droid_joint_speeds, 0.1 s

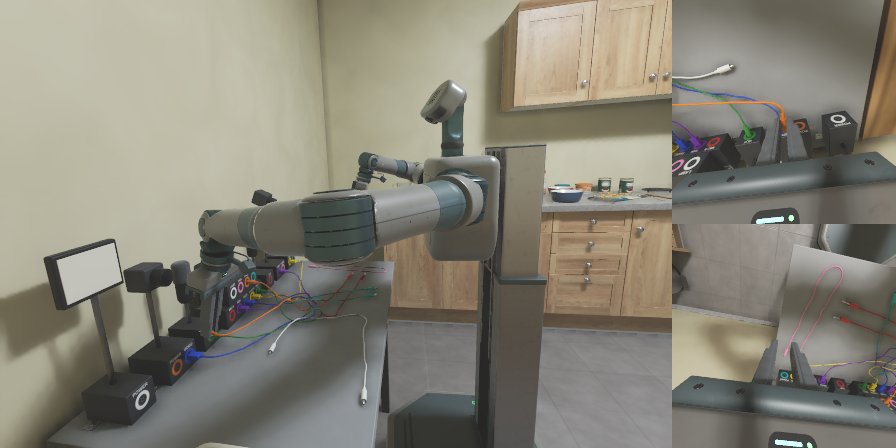R joints 111 91 -92 139 -88 92 -131, 404 -437 1023, 28 0 -96, 1 100 1, 23. L joints 96 60 -101 99 -96 70 -147, 665 403 921, 27 -4 -96, 12 99 -1, 10. Torso joints 669. Base. Camera 235 1039 1301, 17 -96 -20, -99 -16 -6

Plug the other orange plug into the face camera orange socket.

[0.00, 0.00, 0.00, 0.00, 0.01, 0.01, 0.00, 0.82, -0.26, -0.23, -0.11, -0.42, -0.05, -0.31, -0.01, 1.00, -0.002, 0.000, 0.000, 0.00]
